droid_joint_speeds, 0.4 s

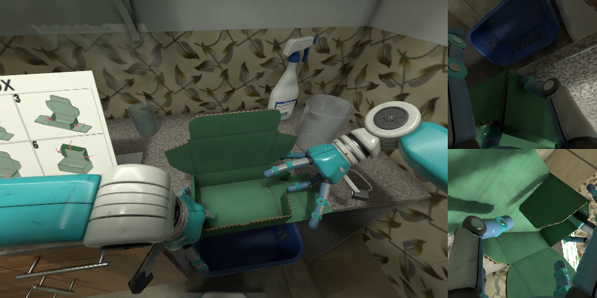R joints 12 19 -17 86 66 -84 -80, 374 -146 50, -10 70 -71, -8 70 71, 82, tips 0 -23 123, 96 0 108, 0 73 124, -83 0 118. L joints 30 25 -77 108 19 -79 14, 294 62 18, 27 -13 -95, -28 94 -21, 6, tips 0 6 123, 79 0 120, 0 -14 120, -79 0 121. Torso joints 646. Base. Head 0 45. Camera 157 0 383, 71 0 -71, 0 -100 0

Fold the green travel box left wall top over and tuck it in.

[0.00, -0.09, -0.07, -0.11, -0.07, 0.10, -0.04, 0.34, 0.000, 0.000, 0.000, 0.000, 0.000, 0.000, 0.000, 0.000, 0.000, 0.000, 0.000, 0.000, 0.00, 0.00, 0.00, 0.00, 0.00, 0.00, 0.00, 1.00, 0.000, 0.000, 0.000, 0.000, 0.000, 0.000, 0.000, 0.000, 0.000, 0.000, 0.000, 0.000, 0.000, 0.000, 0.000, 0.000, 0.00, 0.00]
